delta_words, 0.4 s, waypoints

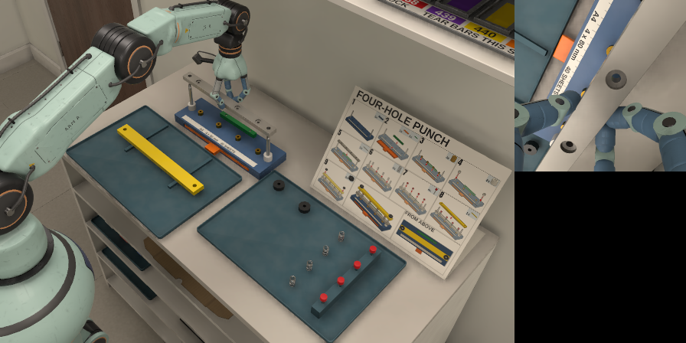R -80 979 1200, -5 100 -7, 69 8 72, 19, tips 0 -28 147, 6 10 142, -8 10 142. Base. Camera 1125, 0 73 69, 100 0 0

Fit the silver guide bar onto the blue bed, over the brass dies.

R left 2 down 9 near 2 tipnear 1 tipleft 1 close 15t500519492i492488493m507490495
